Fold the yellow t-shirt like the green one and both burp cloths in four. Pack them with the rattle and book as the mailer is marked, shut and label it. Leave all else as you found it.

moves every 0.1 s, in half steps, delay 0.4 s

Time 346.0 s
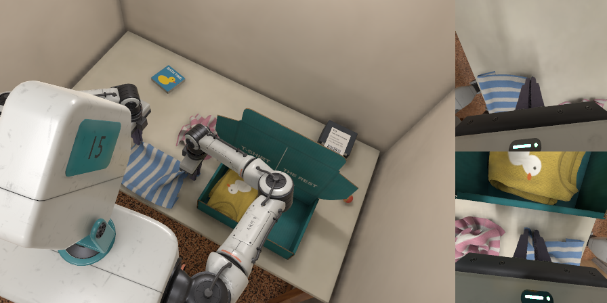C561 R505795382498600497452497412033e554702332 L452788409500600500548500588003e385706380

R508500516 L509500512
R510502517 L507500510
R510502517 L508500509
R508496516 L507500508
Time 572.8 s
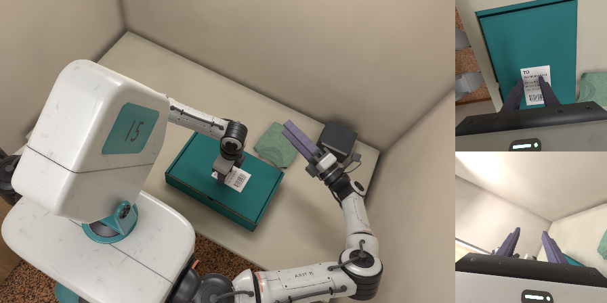C561 R570722393434494575518595524060e593688282 L529774373500600500548500588050e457695388

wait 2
L499498504
L504492505499500502487
L516488505
L529488501500500500480
L533496499
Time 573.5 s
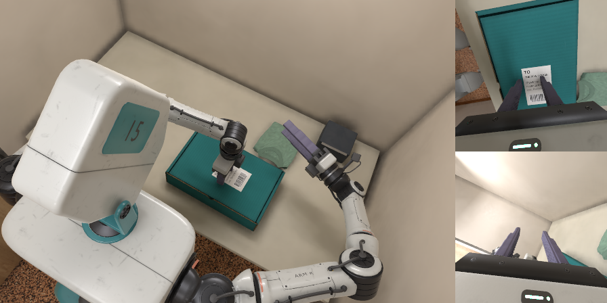C561 R570722393434494575518595524060e593688282 L529774373500600500548500588049e457695388

L529504501
L519510501
L510512500
L503510500
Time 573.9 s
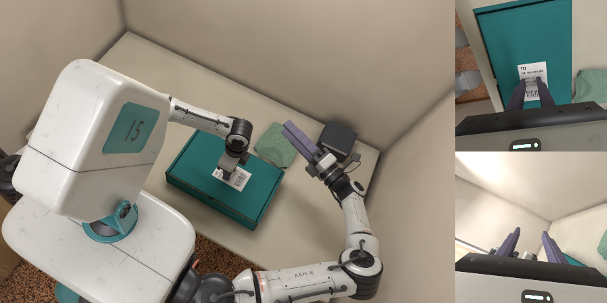C561 R570722393434494575518595524060e593688282 L535772374500600500548500588030e461694384

L500508500
hold
hold
L500498500
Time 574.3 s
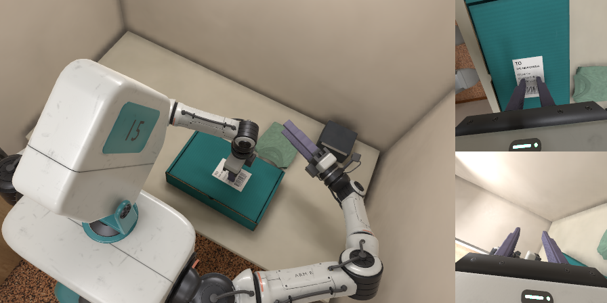C561 R570722393434494575518595524060e593688282 L537774374500600500548500588029e464696382

L503492500500500500514
L512488494
L521488488
L525496483e522492477
L523504482
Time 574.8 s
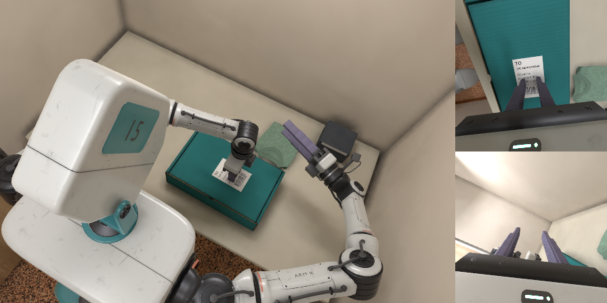C561 R570722393434494575518595524060e593688282 L537774374500600500548500588030e464696382

L516510489
L508512496
L503510500
L500508500
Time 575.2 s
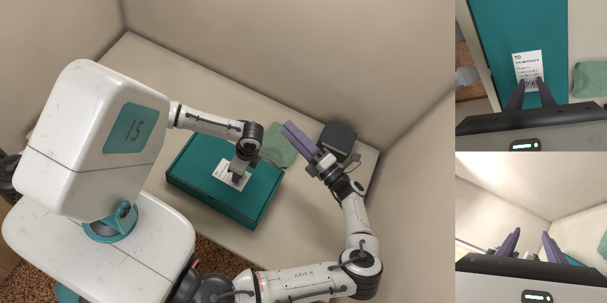C561 R570722393434494575518595524060e593688282 L542772371500600500548500588043e468695377

hold
hold
hold
L500500500
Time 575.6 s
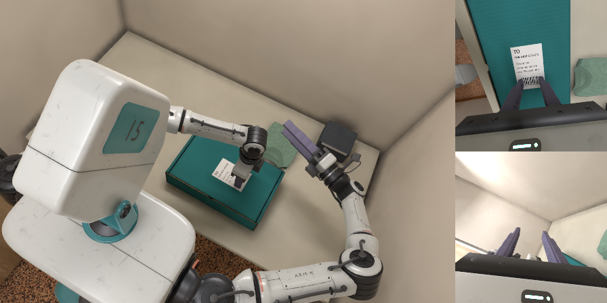C561 R570722393434494575518595524060e593688282 L544774370500600500548500588043e469696376

L496494502499500502509
L483486510
L467480518500500500523
L443480533
L422484545498500499503
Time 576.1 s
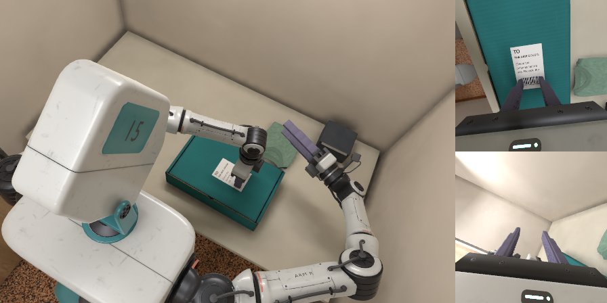C561 R570722393434494575518595524060e593688282 L544774370500600500548500588043e469695376

L412492549e414484566
L413502548
L419512542
L431516536
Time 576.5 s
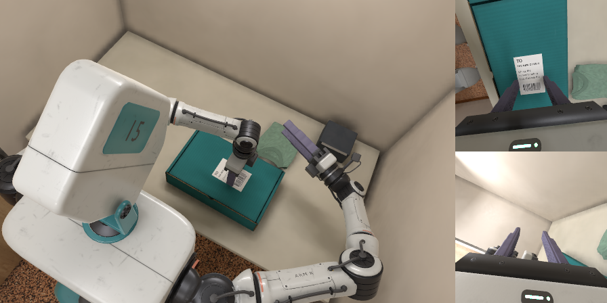C561 R570722393434494575518595524060e593688282 L536770375500600501548499588066e462693383

L456518522
L480518510
L492514504
L498510503
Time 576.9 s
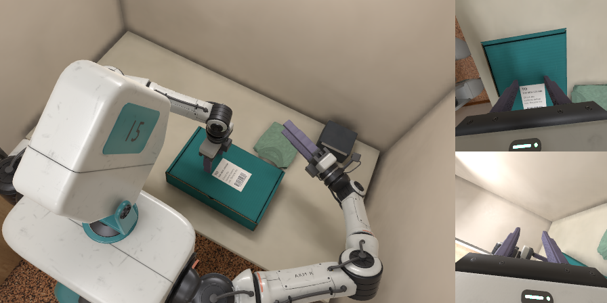C561 R570722393434494575518595524060e593688282 L515771386501600500548499588069e440692398

L500506500
hold
hold
L508504493
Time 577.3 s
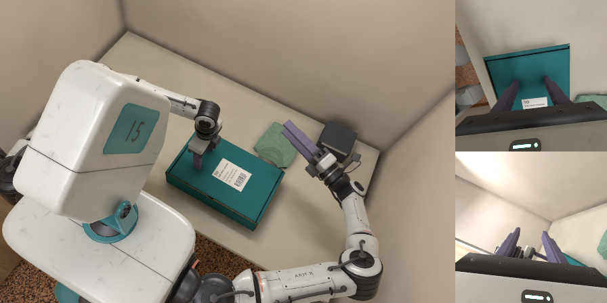C561 R570722393434494575518595524060e593688282 L511774388501600500548500588069e437693398

L516504485
L526504475
L534504468e536496484
L536504464e544498480
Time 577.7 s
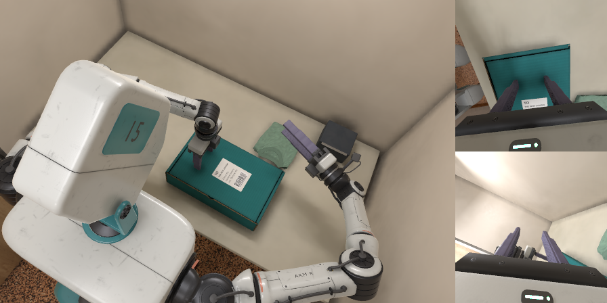C561 R570722393434494575518595524060e593688282 L511774388501600500548500588069e437694398

L536504464
L536504464
L538504466
L537504463
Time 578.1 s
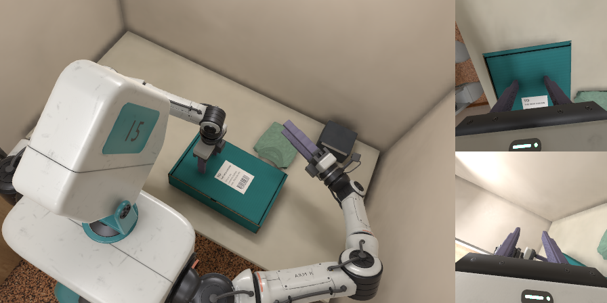C561 R570722393434494575518595523060e593688282 L516774384500600501548499588069e443693396

L537504463
L536504464
L536504464
L536504464
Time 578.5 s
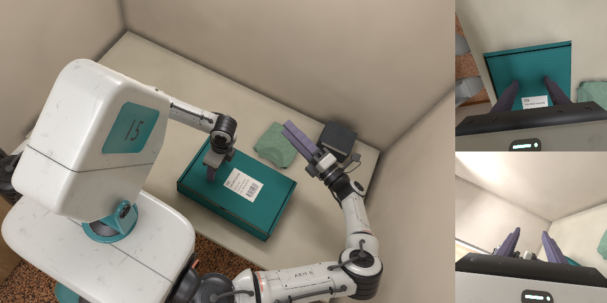C561 R570722393434494575518595524060e593688282 L525774376500600501548499588070e453694390

L536504464
L530504470
L521504478
L512504487
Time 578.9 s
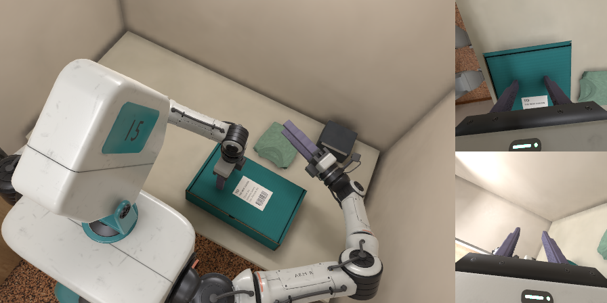C561 R570722393434494575518595524060e593688282 L532774370500600501548499588070e461695385

hold
hold
hold
L501496496
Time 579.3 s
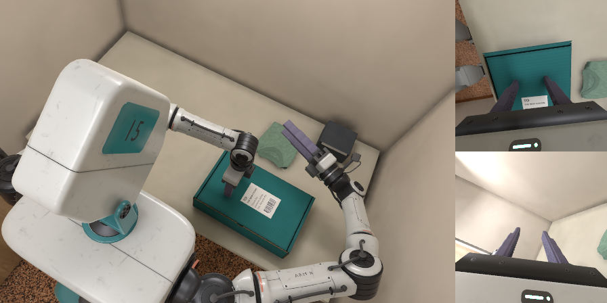C561 R570722393434494575518595524060e593688282 L537774365500600501548499588069e465696380

L500484497497500500504e498486503
L493468502
L481456509500500500512
L458448516
L435444524500500500507
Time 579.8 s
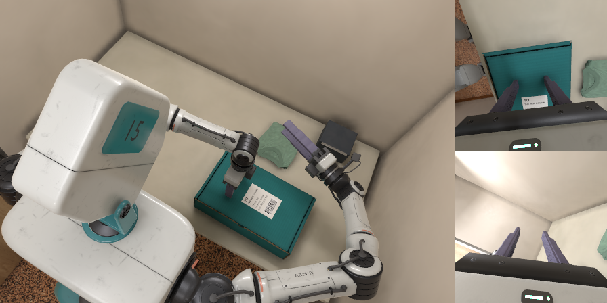C561 R570722393434494575518595524060e593688282 L538773364500600500548500588069e465695381

L417446531e426462553
L412450535499500502504
L415456532
L417464531499500502503
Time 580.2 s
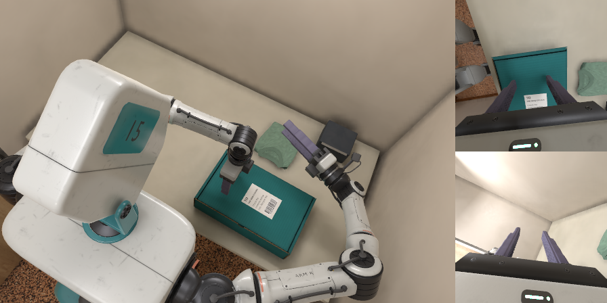C561 R570722393434494575518595524060e593688282 L533765366501600500548500588081e460690385

L417470528
L416472530500502503503
L415476532e414484519
L416480530499500502500e413486513
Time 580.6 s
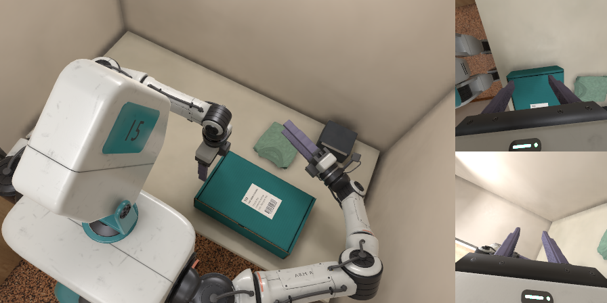C561 R570722393434494575518595524060e593688282 L512753374501600500548499588095e438682398

L431488523e428490507
L451494519e450500503
L476496509e477500501
L493500502
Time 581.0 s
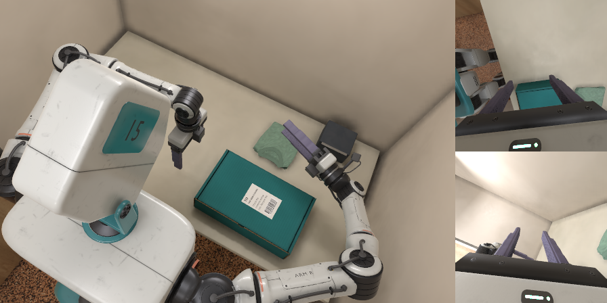C561 R570722393434494575518595524060e593688282 L496747380501600500548499587098e423680402

hold
hold
hold
hold
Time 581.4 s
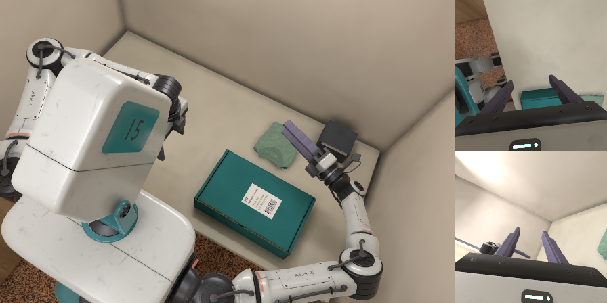C561 R570722393434494575518595524060e593688282 L484745384501600500548500588098e411679403

hold
hold
hold
hold
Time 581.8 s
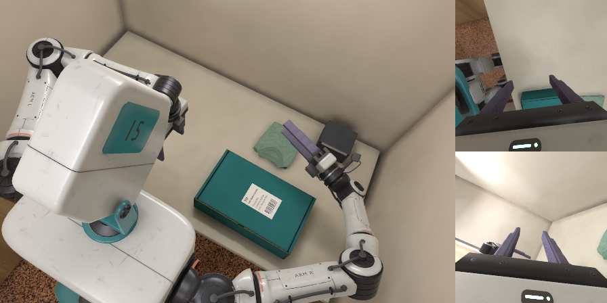C561 R570722393434494575518595524060e593688282 L484745384500600500548500588098e411679403

hold
hold
hold
hold
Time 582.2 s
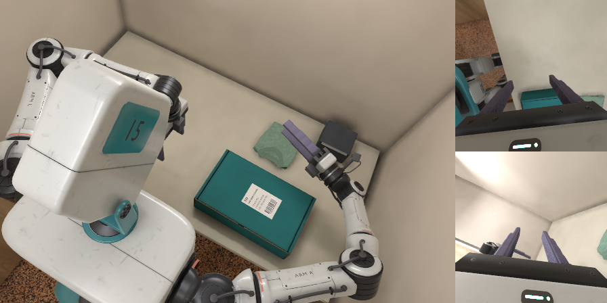C561 R570722393434494575518595524060e593688282 L484745384500600500548500588098e411679403

done
